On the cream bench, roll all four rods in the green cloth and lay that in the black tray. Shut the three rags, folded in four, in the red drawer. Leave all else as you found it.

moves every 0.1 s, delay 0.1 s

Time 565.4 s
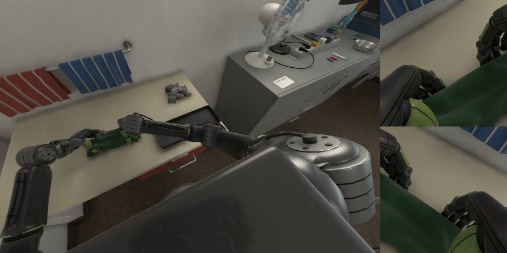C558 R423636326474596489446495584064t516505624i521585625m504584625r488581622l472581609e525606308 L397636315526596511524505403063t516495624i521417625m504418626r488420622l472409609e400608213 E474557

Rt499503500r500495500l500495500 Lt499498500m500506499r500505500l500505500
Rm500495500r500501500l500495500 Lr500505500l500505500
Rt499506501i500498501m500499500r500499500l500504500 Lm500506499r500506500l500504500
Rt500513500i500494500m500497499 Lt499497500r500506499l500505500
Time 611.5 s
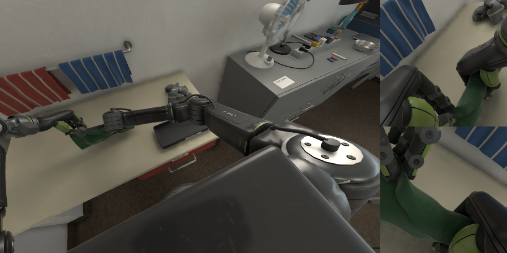C558 R412631327480598493446495584000t515533623i519548625m504547625r488547620l472574609e513582321 L395608317523597503486507401000t516466624i521452625m505453626r487453621l472451609e389594224 E474557

Rl500499500
Rl500499500
hold
Rl500499500
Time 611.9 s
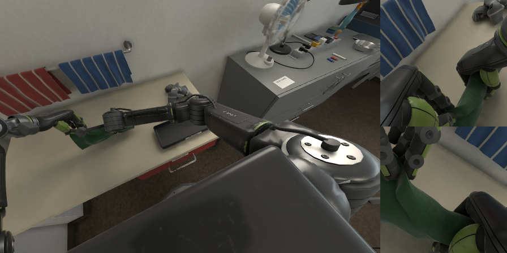C558 R412631327480598493446495584000t515533623i519548625m504547625r488547620l472573609e513582321 L395608317523597503486507401000t516466624i521452625m505453626r487453621l472451609e389594224 E474557

hold
R502497499
R503495499l500499500 L503496499
R504492500 L504492500500501500500
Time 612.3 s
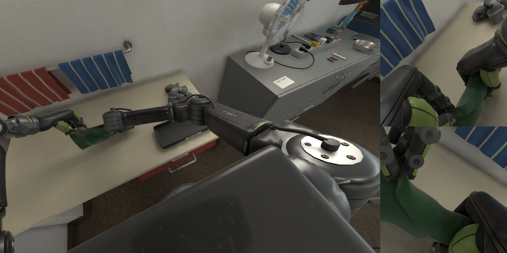C558 R413630327480598493446495584000t515533623i519548625m504547625r488547620l472573609e513582321 L396608317523597503486507401000t516466624i521452625m505453626r487453621l472451609e389594224 E474557

R507487500501501499500 L506488500
R509484500l500499500 L510485501500501500500
R514485501500501499500 L515486501500501500500
R520488501500502500500 L520489502500502500500
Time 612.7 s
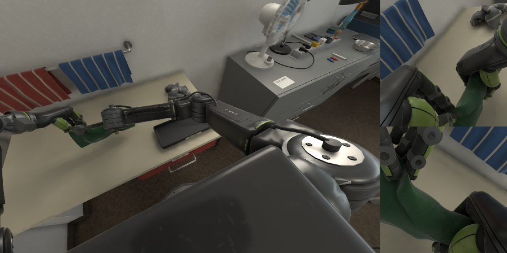C558 R415626327481598494447495584000t515533623i519548625m504547625r488547620l472572609e514581323 L399604317523597503485507401000t516466624i521452625m505453626r487453621l472451609e388593226 E474557

R524491501l501499500 L524493503
R525494502500501500500 L525495503500501500500
R525496502e519498509 L525496502500502500500
R525496501500501499500 L525496502
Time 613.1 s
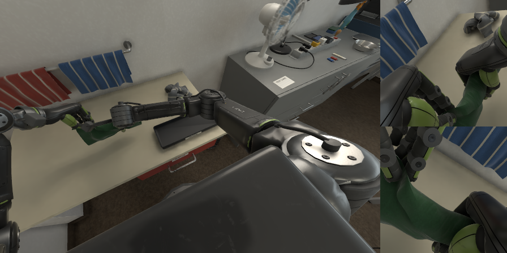C558 R425623328480598495449494586000t515533623i519548625m504547625r488547620l473571609e522581326 L408601318523597503483507402000t516466624i521452625m505453626r487453621l472451609e389594229 E474557

R525496502 L525497503
R525497502500501500500 L525497503501501500500
R526498502 L525498502
R525497502499501500500 L525497502500501500500
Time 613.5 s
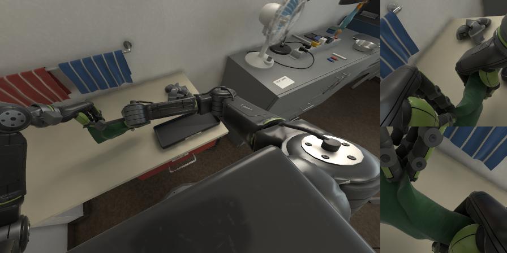C558 R436622329481598495450494586000t515533623i519548625m504547625r488547620l473571609e531581329 L418600320523597503481507402000t516466624i521452625m505453626r487453621l472451609e391595232 E474557

R525497502 L525498503
R525498502500501500500e522497505 L525498504500501500500
R525498503 L525499503
R525498503 L525499503500501500500
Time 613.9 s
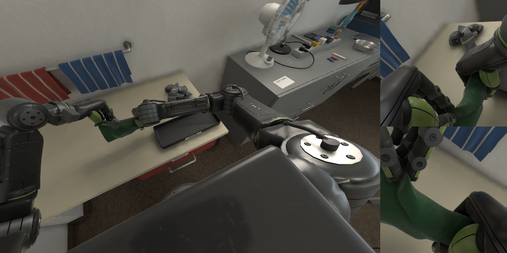C558 R446622330481598495451495587000t515533623i519548625m504547625r488547620l473571609e541581331 L429600321523597502480507402000t516466624i521452625m505453626r487453621l472451609e394597236 E474557

R525498502500501500500 L525499503
R525498503 L525498504500501500500
R525498503 L524498504
R524499503500501500500 L525499503500501500500
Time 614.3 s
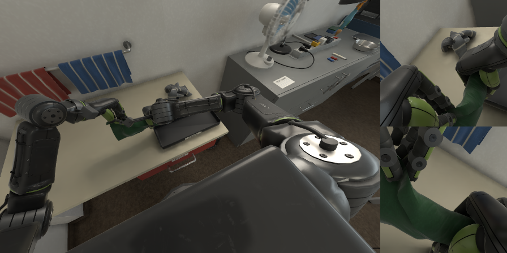C558 R457622332481598496452494588000t515533623i519548625m504547625r488547620l473571609e551581332 L439600323523597502479507403000t516466624i521452625m505453626r487453621l472451609e398598241 E474557

R524499503e524495500 L525499503
R525498503e525492500 L524499504500501500500
R525498503500501500500 L524499504500501500500
R524498503 L524499504500501500500
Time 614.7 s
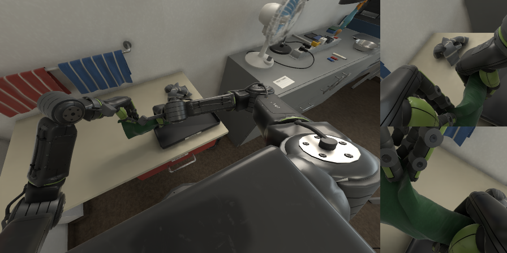C558 R467622334481598496453494588000t515533623i519548625m504547625r488547620l473571609e562579332 L450600325523597501477507403000t516466624i521452625m505453626r487453621l472451609e402599247 E474557

R524498503 L523499503500501500500
R524499504500501500500 L523499504501501500500
R524499504 L524499504501501500500
R524498504500501499500 L524499504500501500500
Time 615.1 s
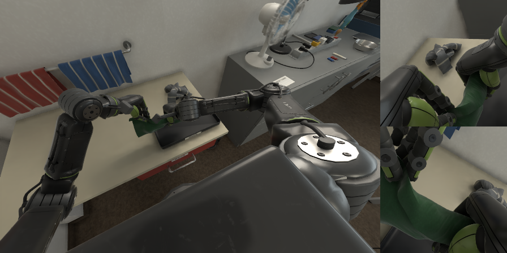C558 R478622336480598496455494589000t515533623i519548625m504547625r488547620l473571609e573578329 L460600327523597501476507403000t516466624i521452625m505453626r487453621l472451609e407600252 E474557

R524498504 L523499505
R523498504499501500500 L523499505500501500500
R523499504e524488492 L523499505
R523499504500501500500e524487491 L523499505501501500500e505493512
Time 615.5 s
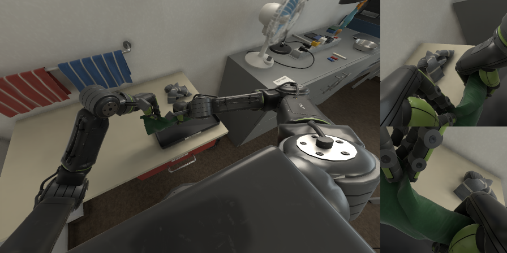C558 R488622338481598496456495590000t515533623i519548625m504547625r488547620l473571609e584574326 L470600329523597500475506403000t516466624i521452625m505453626r487453621l472451609e413600258 E474557

R523499505 L522500505e499488512
R522500505500501500500 L521501505500501499500e500488512
R520500505 L520501505e505492511
R518501504 L517501505500501500500
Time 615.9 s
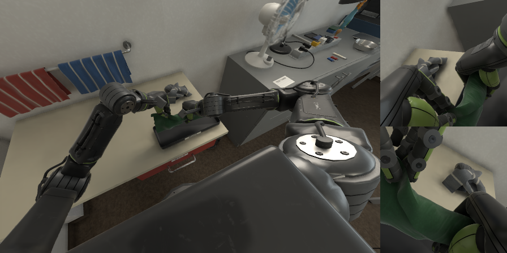C558 R498623340480598496457495590000t515533623i519548625m504547625r488547620l473571609e594569322 L480601332523597500473507404000t516466624i521452625m505453626r487453621l472451609e414596263 E474557

R514501503 L513501504
R510500502500501500500 L509500502
R505498501 L504499500
L501499499
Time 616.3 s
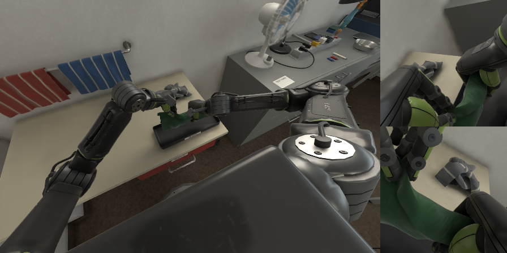C558 R504624342480598496458495591000t515533623i519548625m504547625r488547620l473571609e599566318 L485602334523597500473507404000t516466624i521452625m505453626r487453621l472451609e417595266 E474557

hold
hold
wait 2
R499499498
hold
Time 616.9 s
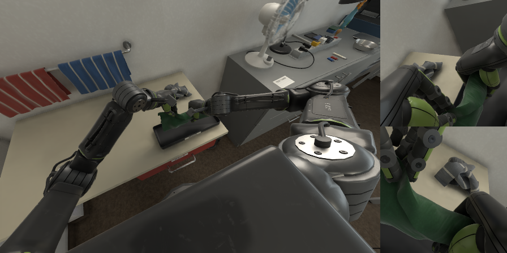C558 R504624342480598496458495591000t515533623i519548625m504547625r488547620l473571609e600566318 L486602334523597500473507404000t516466624i521452625m505453626r487453621l472451609e418595267 E474557

hold
hold
L499500499
R499500499 L499501499
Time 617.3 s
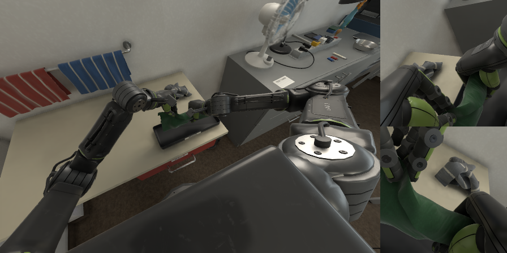C558 R504624342480598496458495591000t515533623i519548625m504547625r488547620l473571609e600566318 L486602334523597500473507404000t516466624i521452625m505453626r487453621l472451609e418595267 E474557

R499502498501500499500 L500503499500501500500
R500503498 L500505499
R500504498500501500500 L499507499
R500505498500501500500 L499507498
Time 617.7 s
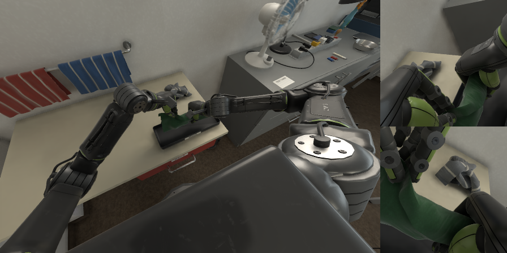C558 R504625342481598497458495591000t515533623i519548625m504547625r488547620l473571609e599567318 L486604334523597500472507404000t516466624i521452625m505453626r487453621l472451609e418596266 E474557

R500506498 L500508498500501500500
R500505499500501499500 L500507499
R500505499 L500507499
R499505499 L499508499
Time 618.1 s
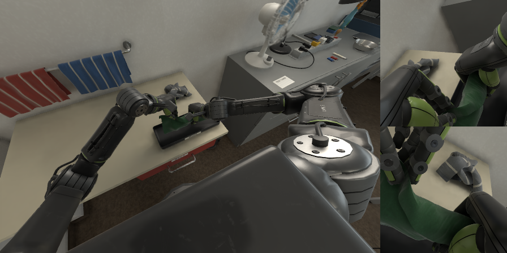C558 R504629342482598497460495591000t515533623i519548625m504547625r488547620l473571609e599569318 L486608334523597500471506405000t516466624i521452625m505453626r487453621l472451609e418598264 E474557

R499505499 L499508499
R499505499 L499508499
R500505499 L499508499
R500505499 L499507498
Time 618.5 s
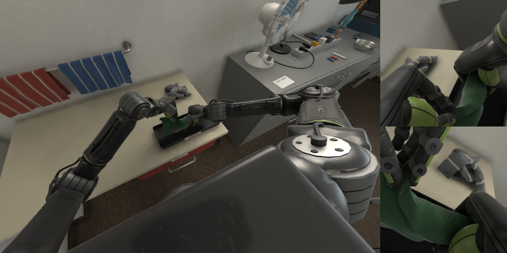C558 R503632342482598497460495591000t515533623i519548625m504547625r488547620l473571609e598570318 L486612334523597500471506405000t516466624i521452625m505453626r487453621l472451609e418599263 E474557

R500505499 L500506498
R499503498 L500506499
R499502498 L500504499
R500501499 L499502499
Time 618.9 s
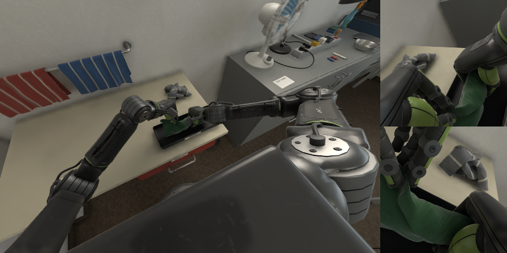C558 R503634342482598497459495591000t515533623i519548625m504547625r488547620l473571609e598572318 L486615334523597499471506404000t516466624i521452625m505453626r487453621l472451609e418601261 E474557

hold
hold
hold
hold
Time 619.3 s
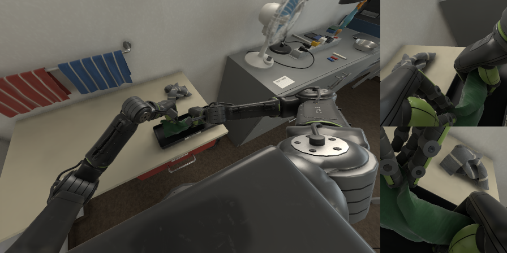C558 R504635342482598497460495591000t515533623i519548625m504547625r488547620l473571609e598572318 L485616334523597500471506405000t516466624i521452625m505453626r487453621l472451609e418601261 E474557

hold
L500499498
Rt502512497i501494498m500500499r500504501l500501500
Rt501497500i502512502m499516502r498517503l500506501 L500501498
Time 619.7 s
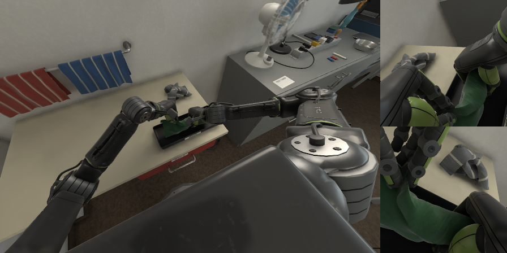C558 R504635342482598497460495591000t515533623i519548625m504547625r488547620l473571609e598572318 L486616334523597500471506405000t516466624i521452625m505453626r487453621l472451609e418601261 E474557

Rt500480501i502529502m500533502r497534502l499515501 L500502498
R500499499t500474501i501536500m500536501r498533501l498516500 L500503497
Rt500474500i500532497m500528499r501523499l500511499 L500503497t502473488i498516492m500509495
Rt500484499m501514498r501510499 L499503498t501481493i498512495m500506497
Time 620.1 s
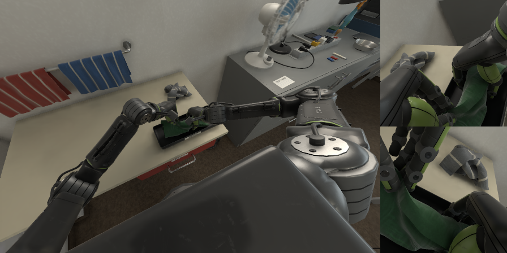C558 R504635342482598497460495591050t515513625i521578627m504580626r485580623l471586610e598572318 L486617334523597500471506405000t516466624i521452625m505453626r487453621l472451609e418602260 E474557

Rt500494500i500505499m500504499r502505499l502502499 L499502498t501484495i499510496
Rt499500500i500499500 L499502498
Rt500503500 L500502498
Rt500504500 L499503498
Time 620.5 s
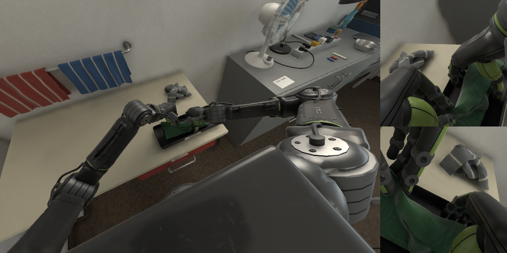C558 R504635342482598497460495591069t515504624i521587625m504587625r487587622l473589609e598572318 L485619333523597500471507405000t516467624i522452625m504453626r487453621l472451609e418602259 E474557

L499502498
L499502498
R499499498500500499500t500502500 L500502498
L500503498
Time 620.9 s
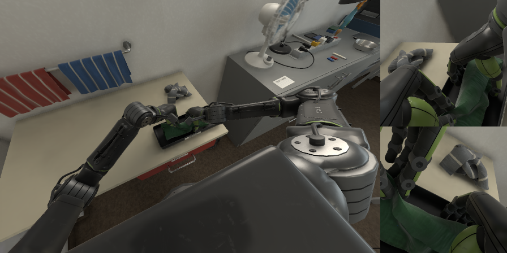C558 R504635342482598497460495591065t515507624i521587625m504587625r487587622l473589609e598572318 L485620333523597500471506405000t516467625i522453625m504453626r487453621l472451609e418603258 E474557

L499503499
Rt500500501 L499503499
L500502498
L500502498
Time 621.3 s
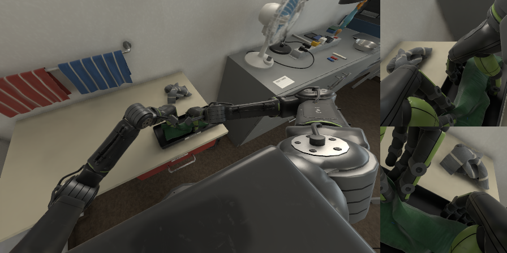C558 R504635342483598497460496591064t515508624i521587625m504587625r487587622l473589609e597572318 L485622333523597500471507405000t516467625i522453625m504453626r487453621l472451609e418604258 E474557

R500500499t500499500 L500502498
L500503498
R500500499499500500500 L500503498
Rt500499499 L500502498
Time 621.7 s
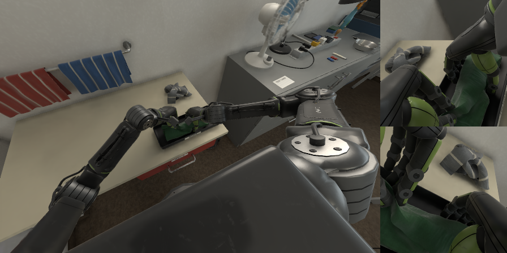C558 R504635342483598497459496591064t515508625i521587625m504587625r487587622l473589609e597572318 L486623333523597500471506405000t516467625i522453625m504453626r487453621l472451609e418604257 E474557

L500502498
L500502498
Rt500499500 L500502498
hold
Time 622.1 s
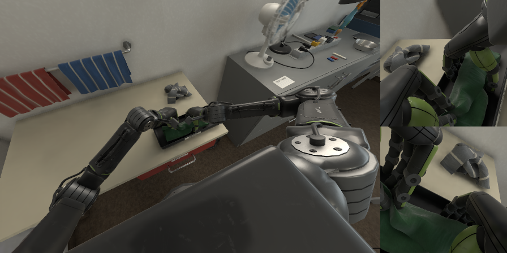C558 R504635342483598496459497591065t515507624i521587625m504587625r487587622l473589609e597572318 L486625332523597500471507405000t516467625i522453625m504453626r487453621l472451609e418605256 E474557

hold
hold
hold
L499499499
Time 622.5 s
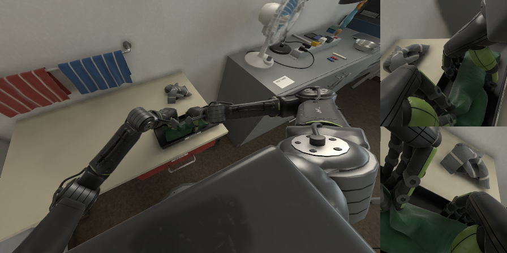C558 R504635342482598496459497591065t515507624i521587625m504587625r487587622l473589609e597572318 L486625332523597500471507405000t516467625i522453625m504453626r487453621l472451609e418605256 E474557

L498499498
hold
hold
hold
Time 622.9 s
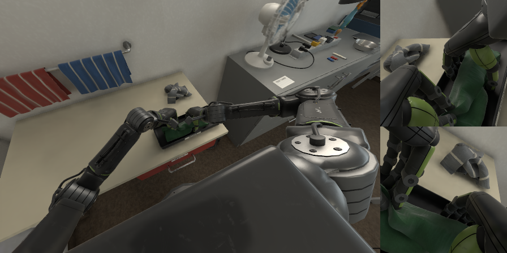C558 R504635342483598496459497591065t515507624i521587625m504587625r487587622l473589609e597572318 L485625332523597500471507405000t516467625i522453625m504453626r487453621l472451609e418605256 E474557

R500495498
R500490498
R499484499
R499480499
R501476499 L499499499
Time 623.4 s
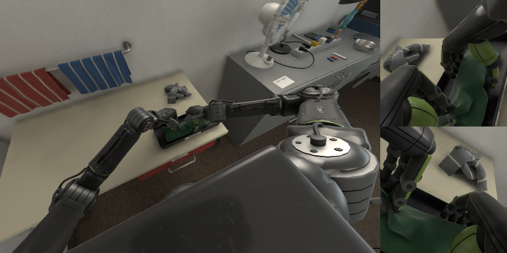C558 R504632342482598496459497591065t515507624i521587625m504587625r487588622l473589609e598571318 L485625332523597500471506405000t516467625i522453625m504453626r487453621l472451609e418605256 E474557

R502473500t500501500
R504472501e506483501
R506472502
R508473503
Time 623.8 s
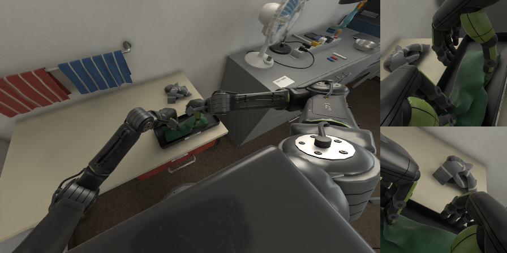C558 R505621342482598496460496591065t515507624i521587625m504587625r487588622l473589609e600565318 L485625332523597500471506405000t516467625i522453625m504453626r487453621l472451609e418605256 E474557

R509475504
R511479504
R510481504
R508486503501500500500
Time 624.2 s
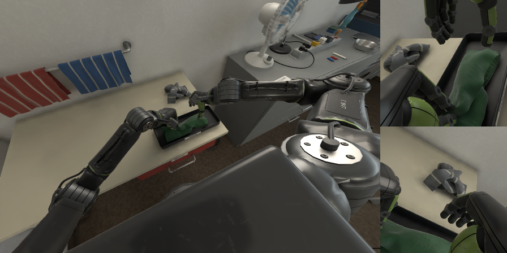C558 R509610344482598496460497591065t515507624i521587625m504587625r487588622l473589609e604559316 L485625332523597500471507405000t516467625i522453625m504453626r487453621l472451609e418605256 E474557

R505491503
R502495501
hold
hold
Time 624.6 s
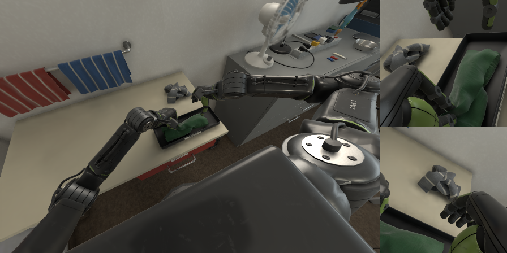C558 R512606346482598497460496591065t515507624i521587625m504587625r487588622l473589609e606556314 L485625332523597500471507405000t516467625i522453625m504453626r487453621l472451609e418605256 E474557

hold
L501502496
L503506493
L503508492501501499500
L503507492
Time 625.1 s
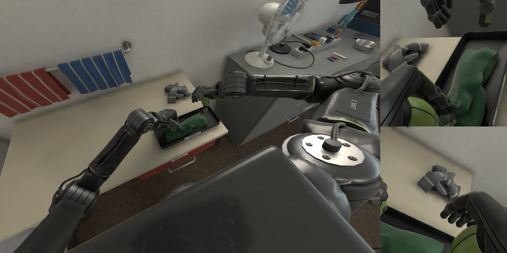C558 R512606346482598497460496591065t515507624i521587625m504587625r487588622l473589609e606556314 L486626331523597500471506404000t516467625i522453625m504453626r487453621l472451609e418606255 E474557

L502504494
R500499499
hold
hold
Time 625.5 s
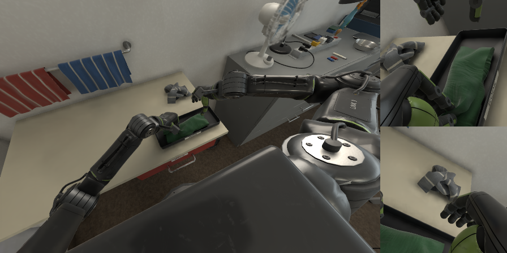C558 R512606346482598497460496591065t515507624i521587625m504587625r487588622l473589609e606556314 L487628329524597500470508405000t516467625i522453625m504453626r487453621l472451609e418607253 E474557

hold
L501502494
L502504490
L501503492
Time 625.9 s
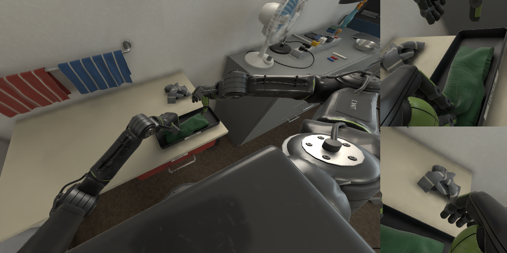C558 R512606346482598497460496591065t515507624i521587625m504587625r487588622l473589609e606556314 L487629328524597500470507405000t516467625i522453625m504453626r487453621l472451609e418608252 E474557

L500500496
hold
hold
hold
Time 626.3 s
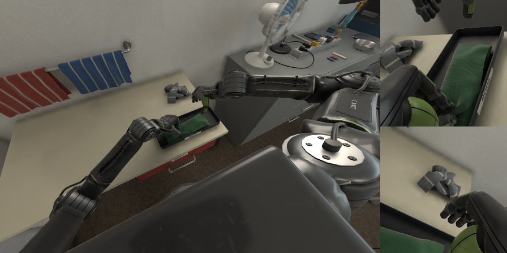C558 R512606346482598497460496591065t515507624i521587625m504587625r487588622l473589609e606556314 L488630326524597500470508405000t516467625i522453625m504453626r487453621l472451609e418608251 E474557

hold
Lt500485495i498506497m500503498r500498500l500498501
Lt499494497i499495500m500493499r500492501l499492501
Lt499504500i500484502m500484500r499482501l499482501
L500499499500499500500t499508500i500480501m500481500r500484500l500479500
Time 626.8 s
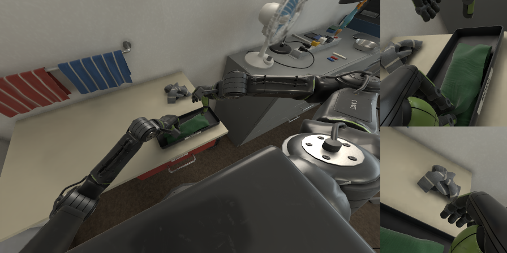C558 R512606346482598497460496591065t515507624i521587625m504587625r487588622l473589609e606556314 L488630326524597500470507405000t516467624i521453624m504451626r487451621l472449610e418608251 E474557

Lt499511501i500480500m500485500l501486499
L500499499t500507500i499488499m500492500r501492499l501493499
L500499499500500501500t500502500i500496500
Lr500496500
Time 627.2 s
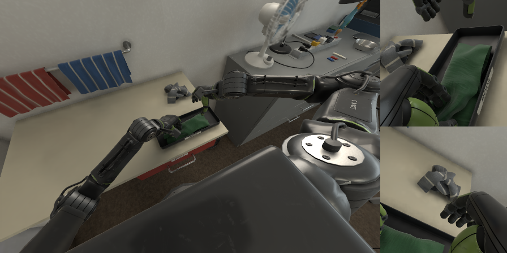C558 R512606346482598497460496591065t515507624i521587625m504587625r487588622l473589609e606556314 L488630326524597500471507405028t515475624i521431626m504432625r487435621l472430609e418609251 E474557

hold
L499499499
hold
hold
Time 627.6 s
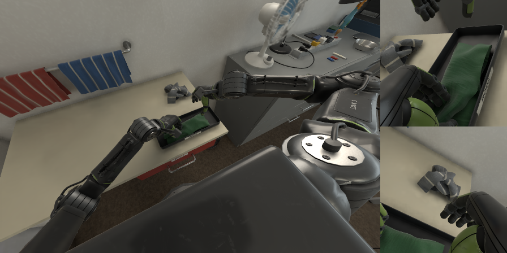C558 R512606346482598497460496591065t515507624i521587625m504587625r487588622l473589609e606556314 L488630326523597500471507405029t515475624i521431626m504432625r488431621l472429609e418609251 E474557

hold
L500495499
L500491498500500499500
L500485498
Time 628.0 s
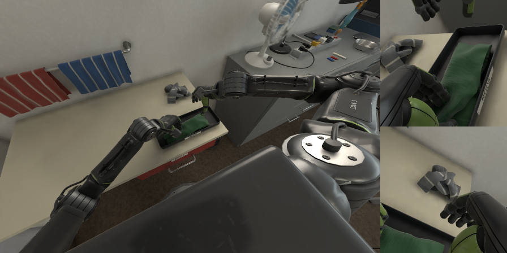C558 R512606346482598497460496591065t515507624i521587625m504587625r487588622l473589609e606556314 L488629326523597500471507405029t515475624i521431626m504432625r488431621l472429609e418608251 E474557

L499481497
L499477496
L497475495
L495475493500499500500
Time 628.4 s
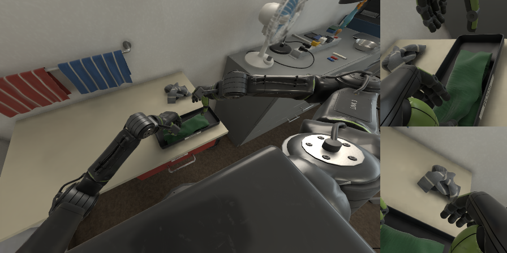C558 R512606346482598497460496591065t515507624i521587625m504587625r487588622l473589609e606556314 L487622326524597500471507405029t515475624i521431626m504431625r488431621l472429609e417607253 E474557

L492477491500498500500
L490480491500497500500
L490483491500497500500
L492488492
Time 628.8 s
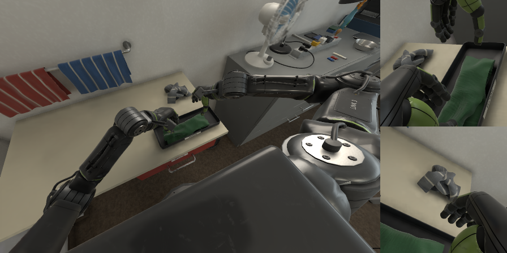C558 R512606346482598497460496591065t515507624i521587625m504587625r487588622l473589609e606556314 L484612323524597501474507404029t515475624i521431626m504431625r488431621l472429609e415604255 E474557

L495492494500499500500
L497495497
hold
hold
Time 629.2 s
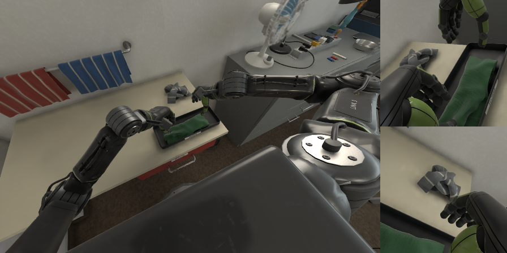C558 R512606346482598497460496591065t515507624i521587625m504587625r487588622l473589609e607556314 L482609321524597501476507403029t515475624i521431626m504431625r488431621l472429609e414603255 E474557

hold
E509492
E532471
E562444
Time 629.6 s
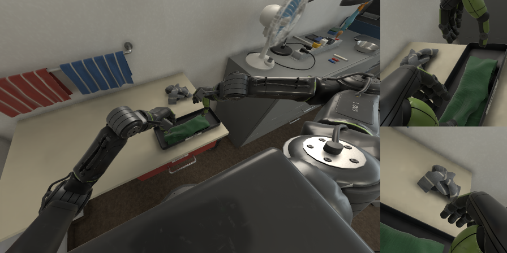C557 R514607345482598497461496592065t515507624i521587625m504587625r487588622l473589609e608557312 L484609321524597501474507404029t515475624i521431626m504431625r488431621l472429609e414603256 E475556

E585425
E588422
E568440
hold
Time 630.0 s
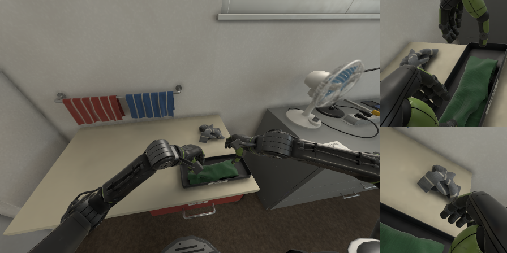C540 R550613331482598503494496600065t515507624i521587625m504587625r487588622l473589609e628563268 L514615317522597493444507418029t515475624i521431626m504431625r488431621l472429609e427609279 E495539

hold
hold
hold
hold
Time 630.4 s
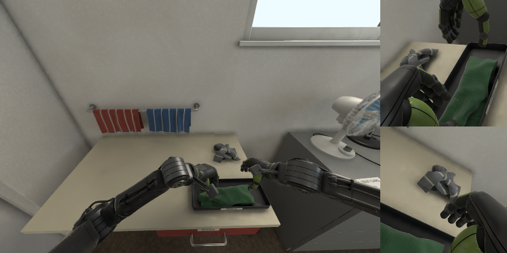C535 R560614325483598505503496600065t515507624i521587625m504587625r487588622l473589609e631564255 L522617315522597491436507423029t515475624i521431626m504431625r488431621l472429609e432611285 E500534

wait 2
R498498502500500499500t500506500i500494500m500489500r500489500l500493501 L494498500499498498500t500509500i500491500m500491500r500491500l501491500
R496498506500501499500 L489496501497497497500
R494497511501502498500i500494500m500495500r500495500l500494500 L483493503495495495500
R493497514501503498500t500505500i500495500m500497500r500497500l500496500 L478491505494493493500e481500493
